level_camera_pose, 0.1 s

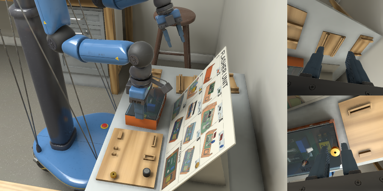R -8 628 706, 0 100 1, -29 0 -96, 27. L 134 542 1048, 35 90 -25, 94 -32 16, 46. Base. Camera 695, 0 62 79, 100 0 0
R498657427500600501471500404027 L533635512535590475594468516046 B500500500

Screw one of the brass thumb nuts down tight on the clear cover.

R498657427500600500497500400027
